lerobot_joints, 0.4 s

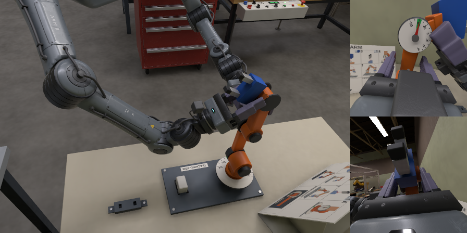R joints 55 25 -105 61 73 21 -93, 630 -64 1158, 52 65 56, 78 -63 0, 56. L joints 26 18 -47 86 1 -3 30, 647 -28 1085, 77 -63 0, -63 -77 -1, 64. Torso joints 542. Base. Camera 749 -575 1558, -40 57 -72, 79 61 5
{"right_j1.pos": 54.6, "right_j2.pos": 24.9, "right_j3.pos": -104.9, "right_j4.pos": 60.6, "right_j5.pos": 73.1, "right_j6.pos": 21.2, "right_j7.pos": -92.8, "right_grip.pos": 59, "left_j1.pos": 26.0, "left_j2.pos": 18.2, "left_j3.pos": -46.5, "left_j4.pos": 85.6, "left_j5.pos": 1.2, "left_j6.pos": -2.6, "left_j7.pos": 30.2, "left_grip.pos": 68, "t1.pos": 542.2, "forward.pos": 0.0, "left.pos": 0.0, "turn_left.pos": 0.0}

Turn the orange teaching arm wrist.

{"right_j1.pos": 54.4, "right_j2.pos": 25.0, "right_j3.pos": -104.5, "right_j4.pos": 60.5, "right_j5.pos": 72.5, "right_j6.pos": 21.8, "right_j7.pos": -92.4, "right_grip.pos": 49, "left_j1.pos": 28.4, "left_j2.pos": 15.1, "left_j3.pos": -46.9, "left_j4.pos": 81.3, "left_j5.pos": 1.2, "left_j6.pos": -2.6, "left_j7.pos": 29.6, "left_grip.pos": 68, "t1.pos": 542.0, "forward.pos": 0.0, "left.pos": 0.0, "turn_left.pos": 0.0}
